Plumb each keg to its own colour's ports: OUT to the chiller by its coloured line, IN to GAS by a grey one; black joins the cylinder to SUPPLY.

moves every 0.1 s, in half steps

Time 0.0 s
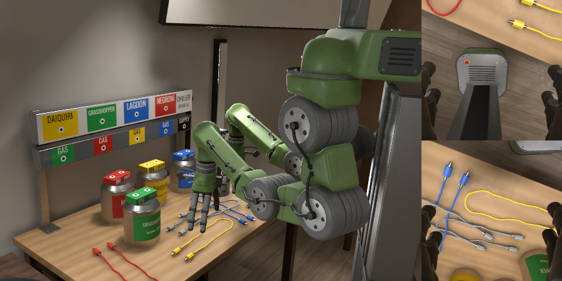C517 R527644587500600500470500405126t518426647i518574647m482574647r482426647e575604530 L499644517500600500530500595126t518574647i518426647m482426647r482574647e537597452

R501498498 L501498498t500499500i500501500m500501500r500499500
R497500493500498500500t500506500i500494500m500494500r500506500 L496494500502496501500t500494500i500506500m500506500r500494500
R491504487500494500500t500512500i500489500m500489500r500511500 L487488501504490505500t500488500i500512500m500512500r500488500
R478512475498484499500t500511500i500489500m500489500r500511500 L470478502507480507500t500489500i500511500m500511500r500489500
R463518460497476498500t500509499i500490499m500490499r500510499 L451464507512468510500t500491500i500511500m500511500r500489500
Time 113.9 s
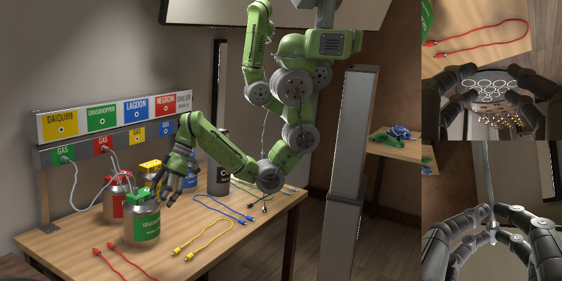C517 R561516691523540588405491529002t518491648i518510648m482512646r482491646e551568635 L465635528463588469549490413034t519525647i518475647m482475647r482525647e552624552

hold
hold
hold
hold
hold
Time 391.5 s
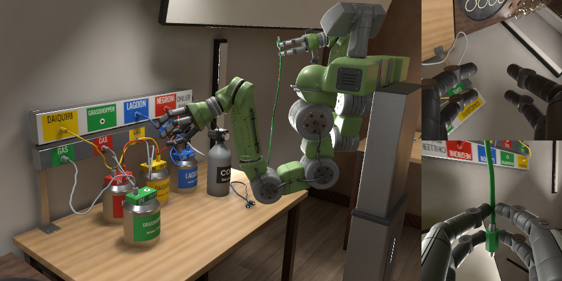C517 R575526656403526500499496400002t518493648i518511648m482514646r482486646e636586658 L468583525414549486474434429035t518525646i518475647m482475646r482525647e548624533

hold
hold
hold
hold
hold
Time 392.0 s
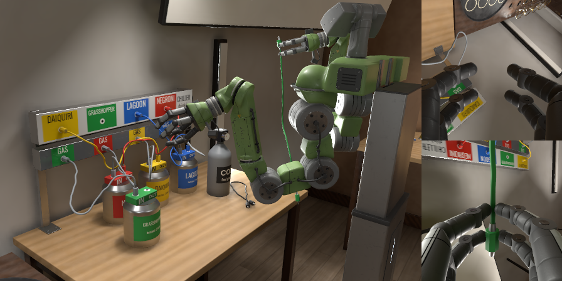C517 R575526656403526500499496400002t518493648i518511648m482514646r482486646e636586658 L468583525414549486474434429035t518525646i518475647m482475646r482525647e548624533

hold
hold
hold
hold
hold
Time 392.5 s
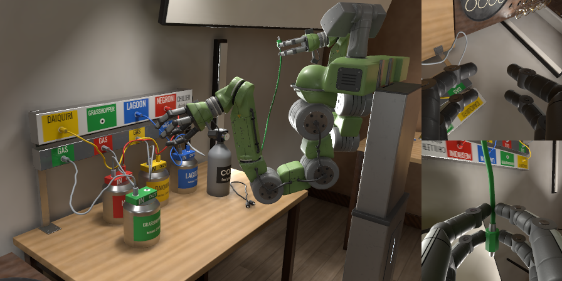C517 R575526656403526500499496400002t518493648i518511648m482514646r482486646e636586658 L468583525414549486474434429035t518525646i518475647m482475646r482525647e548624533

hold
hold
hold
hold
hold
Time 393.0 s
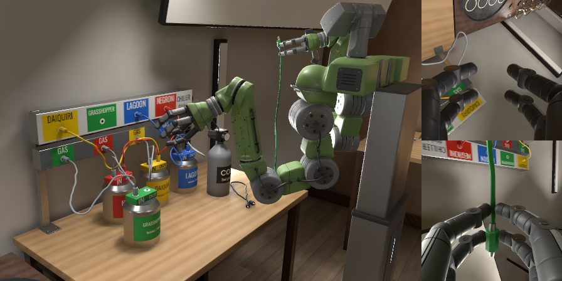C517 R575526656403526500499496400002t518493648i518511648m482514646r482486646e636586658 L468583525414549486474434429035t518525646i518475647m482475646r482525647e548624533

hold
hold
hold
hold
hold
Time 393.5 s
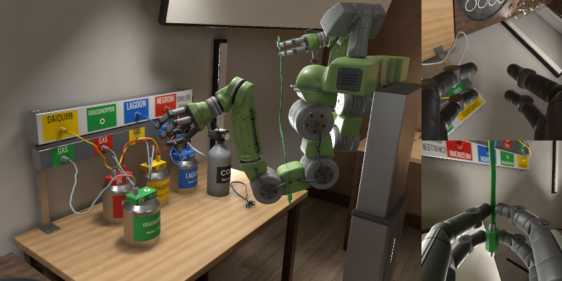C517 R575526656403526500499496400002t518493648i518512648m482514646r482486646e636586658 L468583525414549486474434429035t518525646i518475647m482475646r482525647e548624533

hold
hold
hold
hold
hold
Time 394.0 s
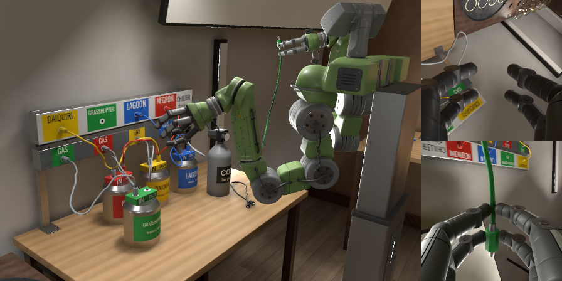C517 R575526656403526500499496400002t518493648i518512648m482514646r482486646e636586658 L468583525414549486474434429035t518525646i518475647m482475646r482525647e548624533

hold
hold
hold
hold
hold
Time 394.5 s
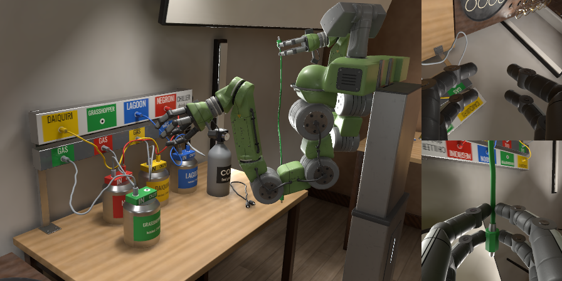C517 R575526656403526500499496400002t518493648i518512648m482514646r482486646e636586658 L468583525414549486474434429035t518525646i518475647m482475646r482525647e548624533

hold
hold
hold
hold
hold
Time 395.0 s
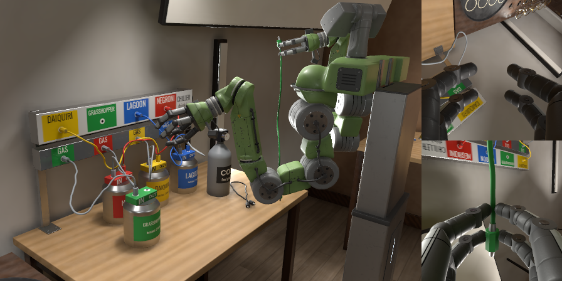C517 R575526656403526500499496400002t518493648i518512648m482514646r482486646e636586658 L468583525414549486474434429035t518525646i518475647m482475646r482525647e548624533

hold
hold
hold
hold
hold
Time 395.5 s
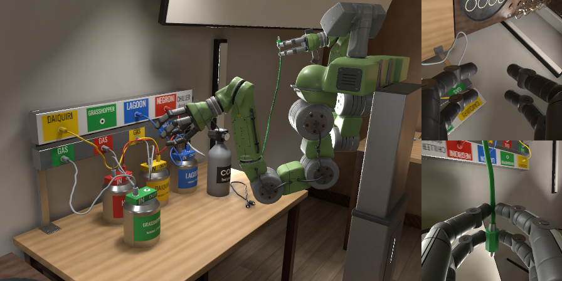C517 R575526656403526500499496400002t518493648i518512648m482514646r482486646e636586658 L468583525414549486474434429035t518525646i518475647m482475646r482525647e548624533

hold
hold
hold
hold
hold
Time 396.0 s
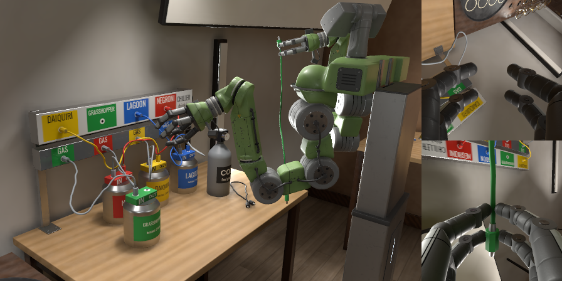C517 R575526656403526500499496400002t518493648i518512648m482514646r482486646e636586658 L468582525414549486474434429035t518525646i518475647m482475646r482525647e548624533

hold
hold
hold
hold
hold
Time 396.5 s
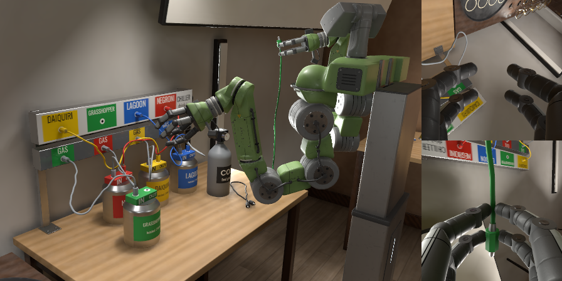C517 R575526656403526500499496400002t518493648i518512648m482514646r482486646e636586658 L468583525414549486474434429035t518525646i518475647m482475646r482525647e548624533

hold
hold
hold
hold
hold
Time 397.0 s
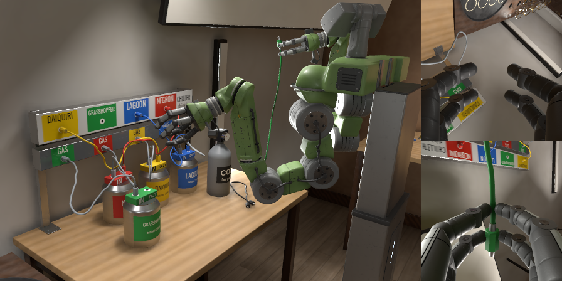C517 R575526656403526500499496400002t518493648i518512648m482514646r482486646e636586658 L468583525414549486474434429035t518525646i518475647m482475646r482525647e548624533

hold
hold
hold
hold
hold
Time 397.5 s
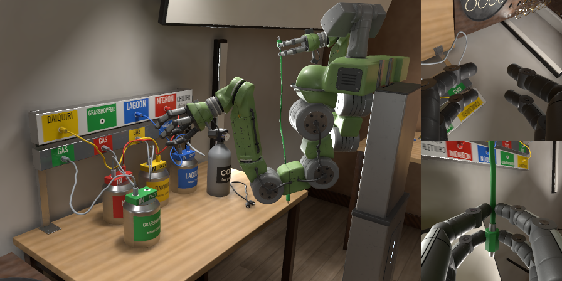C517 R575526656403526500499496400002t518493648i518512648m482514646r482486646e636586658 L468582525414549486474434429035t518525646i518475647m482475646r482525647e548624533

hold
hold
hold
hold
hold
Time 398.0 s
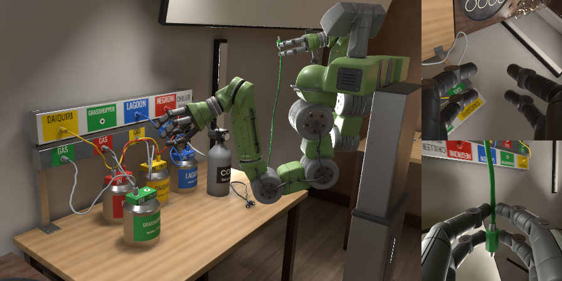C517 R575526656403526500499496400002t518493648i518512648m482514646r482486646e636586658 L468583525414549486474434429035t518525646i518475647m482475646r482525647e548624533

hold
hold
hold
hold
hold
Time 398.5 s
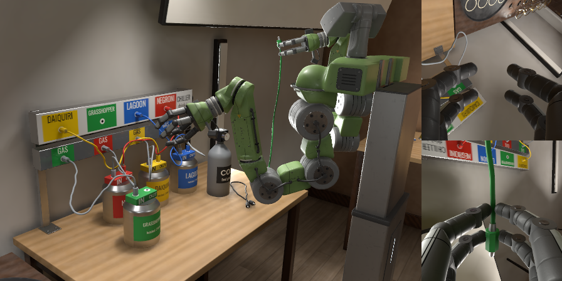C517 R575526656403526500499496400002t518493648i518512648m482514646r482486646e636586658 L468583525414549486474434429035t518525646i518475647m482475646r482525647e548624533

hold
hold
hold
hold
hold
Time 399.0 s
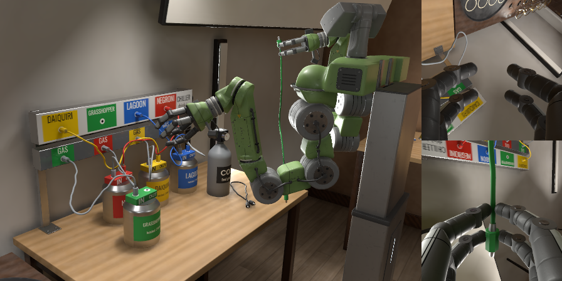C517 R575526656403526500499496400002t518493648i518512648m482514646r482486646e636586658 L468583525414549486474434429035t518525646i518475647m482475646r482525647e548624533

hold
hold
hold
hold
hold
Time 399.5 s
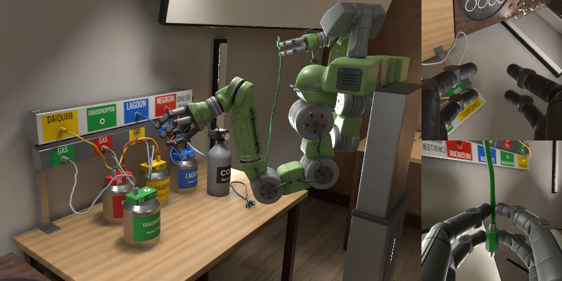C517 R575526656403526500499496400002t518493648i518512648m482514646r482486646e636586658 L468583525414549486474434429035t518525646i518475647m482475646r482525647e548624533

hold
hold
hold
hold
hold
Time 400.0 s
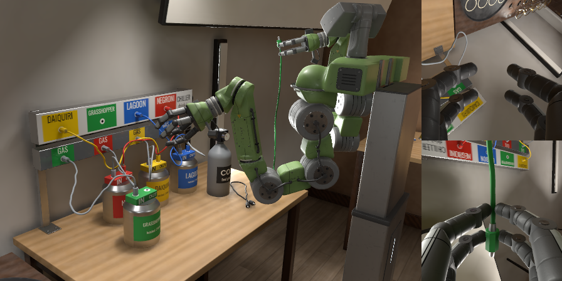C517 R575526656403526500499496400002t518493648i518512648m482514646r482486646e636586658 L468583525414549486474434429035t518525646i518475647m482475646r482525647e548624533

Ri500472485
hold
hold
hold
hold
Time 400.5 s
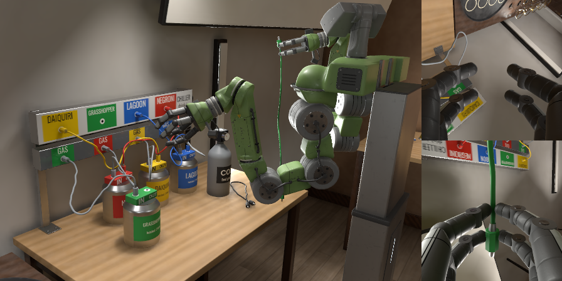C517 R575526656403526500499496400002t518493648i518512648m482514646r482486646e636586658 L468583525414549486474434429035t518525646i518475647m482475646r482525647e548624533

hold
hold
hold
hold
hold
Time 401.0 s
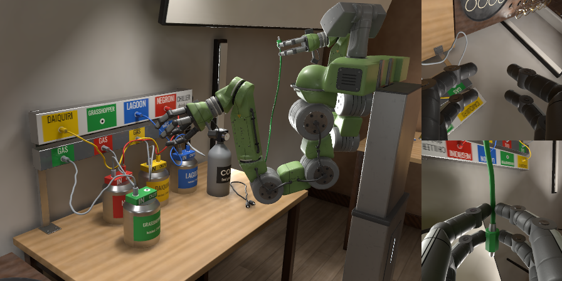C517 R575526656403526500499496400002t518493648i518512648m482514646r482486646e636586658 L468582525414549486474434429035t518525646i518475647m482475646r482525647e548624533

hold
hold
R496496495497498501500e494500510
R489492495494494501500e486496515
R475488494492486502500e474490519
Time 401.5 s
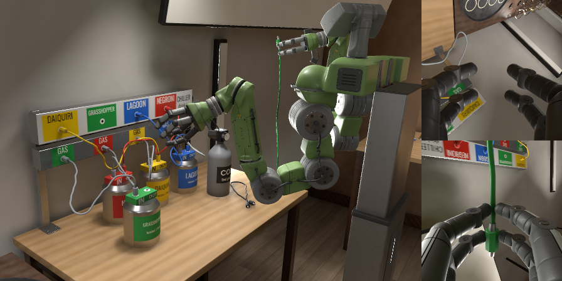C517 R574525655403525498501494400002t518493648i518512648m482514646r482486646e634586660 L468582525414549486474434429035t518525646i518475647m482475646r482525647e548624533

R464482489488480500500e460486527
R452478486484474499500e446482530
R446476485479472499500
R442476483478472498500
R443476481479474496500
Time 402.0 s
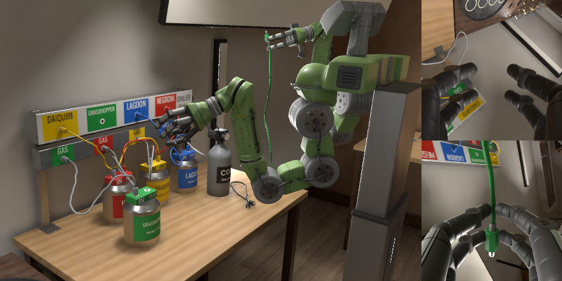C517 R560520652407524472523478405002t518493648i518512648m482514646r482486646e621581664 L468583525414549486474434429035t518525646i518475647m482475646r482525647e548624533

R443480478479474496500
R443484478480474494500
R442490476482476496500
R445494470482480496500
R447498467484482495500
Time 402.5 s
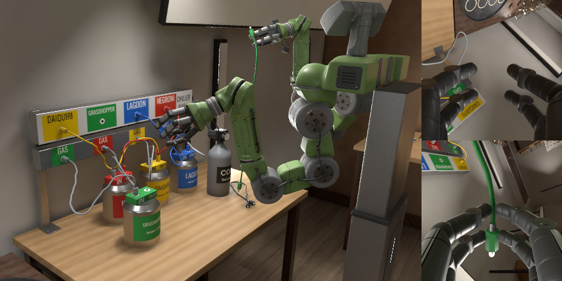C517 R546516646417522449541462417002t518493648i518512648m482514646r482486646e606577662 L468583525414549486474434429035t518525646i518475647m482475646r482525647e548624533

R449502465485482493500
R450504464485484493500
R450506464487484494500
R448506463488484493500
R448508463486486491500
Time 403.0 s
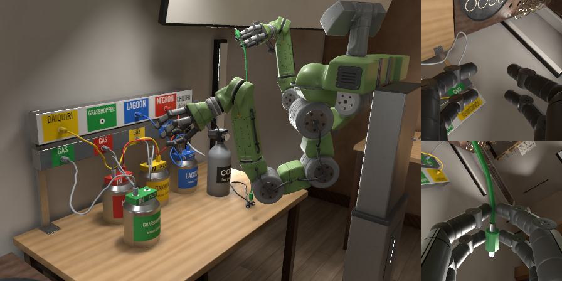C517 R532517636428519433551449430002t518493648i518512648m482514646r482486646e595577657 L468583525414549486474434429035t518525646i518475647m482475646r482525647e548624533

R450508464486488491500
R450508464486488491500
R452508460489490491500
R451510462489490491500
R451510462488490490500
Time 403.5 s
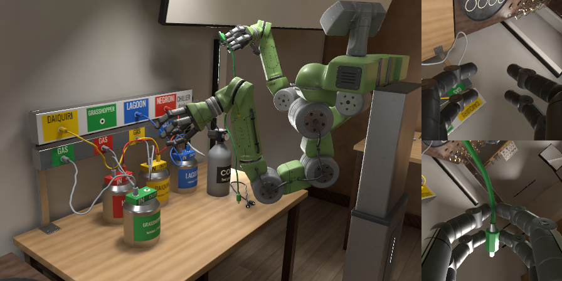C517 R516520625439517423553436444002t518493648i518512648m482514646r482486646e585576650 L468583525414549486474434429035t518525646i518475647m482475646r482525647e548624533

R451512462488492490500
R452512460488494490500
R452512460489494491500
R453514461490494489500 L503498499
R453516461490496489500
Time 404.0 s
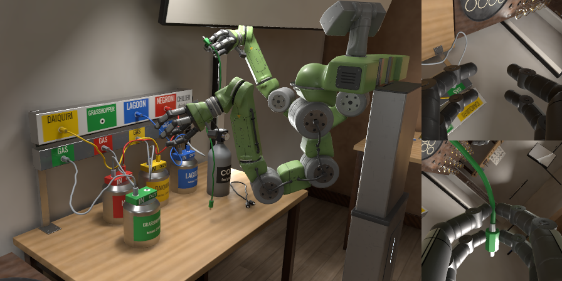C517 R502524614447514417549425455002t518493648i518512648m482514646r482486646e577576644 L468583525414549486474435429035t518525646i518475647m482475646r482525647e548624533

R453516461490496489500
R454518460490498489500
R457516459492498490500
R460516463493498489500
R476510478
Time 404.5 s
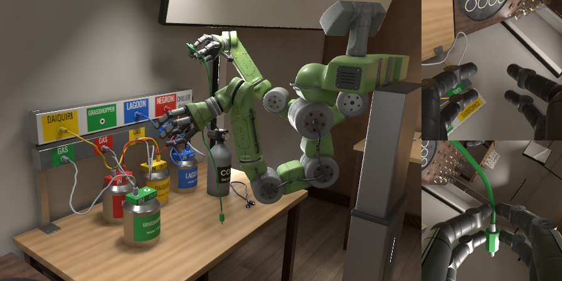C517 R489529603451513414542417463002t518493648i518512648m482514646r482486646e571575637 L468583525414549486474435429035t518525646i518475647m482475646r482525647e548624533

hold
hold
hold
Rt500519490
hold
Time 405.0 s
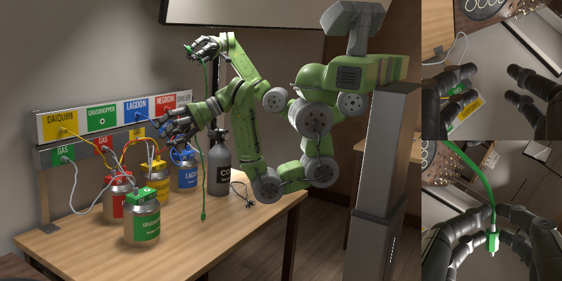C517 R488530602451513414541417463002t518493648i518512648m482514646r482486646e571575637 L468583525414549486474434429035t518525646i518475647m482475646r482525647e548624533

R504496500 L504498500
hold
R506498501
hold
hold
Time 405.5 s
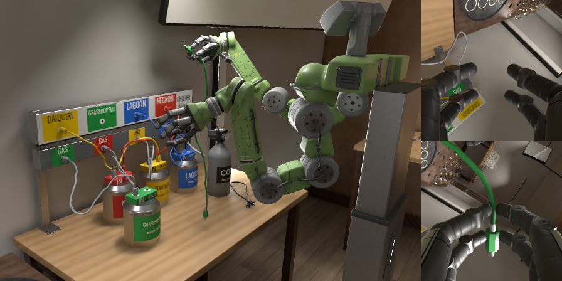C517 R488529602451513414541417463002t518493647i518512648m482514646r482486646e571575637 L468583525414549486474435429035t518525646i518475647m482475646r482525647e548624533

hold
R485506483497500493500
R465514466495500490500
R454520457494500487500 L503498499
R454520457494500487500
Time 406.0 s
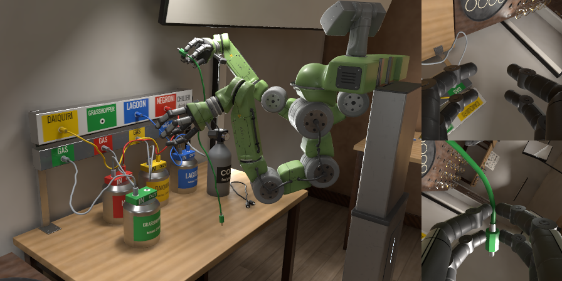C517 R481532597452514413536413466002t518494647i518512649m482514646r482486646e568573633 L468582525414549486474434429035t518525646i518475647m482475646r482525647e548624533

R456520461494500487500
R460522463497502486500
R467532470504506490500
R480538483508508498500
R510532506515510510500
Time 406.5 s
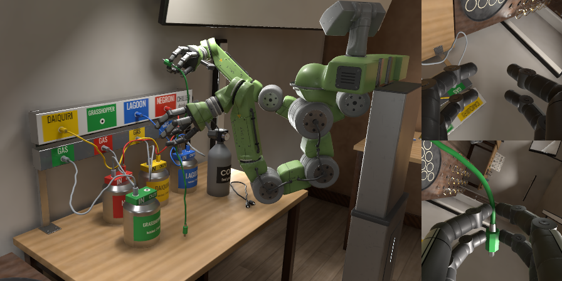C517 R471539588452518414527410466002t518494647i518512649m482514646r482487646e564572628 L468583525414549486474435429035t518525646i518475647m482475646r482525647e548624533

R541520533523512519500
R557512545527512524500
R559510544526512523500
R558512543525514520500
R556512542524514518500
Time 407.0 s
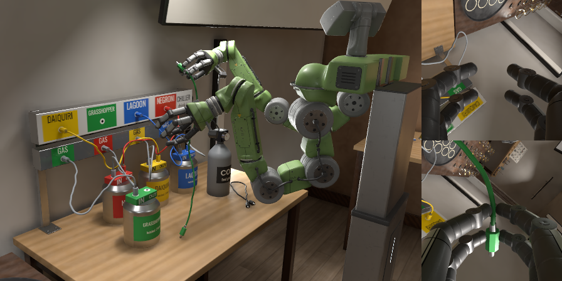C517 R482545598437526427537427442003t518494647i518512649m482514646r482487646e572586630 L468582525414549486474435429035t518525646i518475647m482475646r482525647e548624533

R554514541524516515500
R554516546523518512500
R558518551522520509500
R564520557522524509500
R570530565526530507500
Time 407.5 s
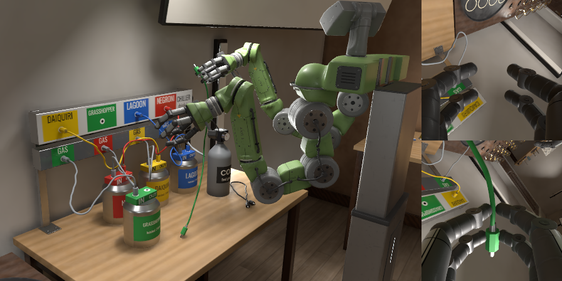C517 R496550612422531446532446422003t518494647i518512649m482514646r482487646e583597632 L468583525414549486474435429035t518525646i518475647m482475646r482525647e548624533

R573540572527536503500
R567552573525538494500
R559566572522538488500
R550576571518536483500
R545582568514536478500
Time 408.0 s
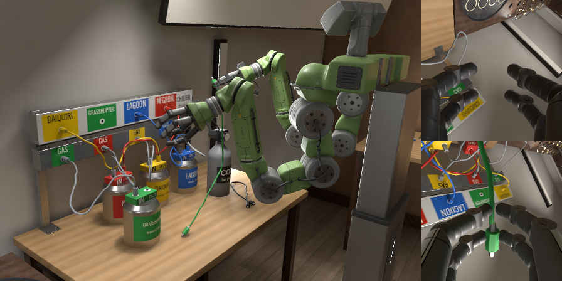C517 R512566632411543482501463407003t518494647i518513649m482514646r482486646e597609630 L468582525414549486474435429035t518525646i518475647m482475646r482525647e548624533

R534590559508532472500
R520598548505526470500
R504608531501518468500
R494610517500512467500
R489602510498510470500
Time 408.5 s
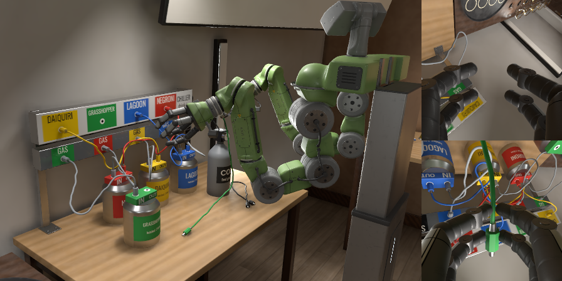C517 R516593643424566502473471408003t518494647i518513649m482514646r482486646e603616626 L468582525414549486474435429035t518525646i518475647m482475646r482525647e548624533

R490588508496506476500
R495560504496504483500
R499536502497502489500
R502516501
hold
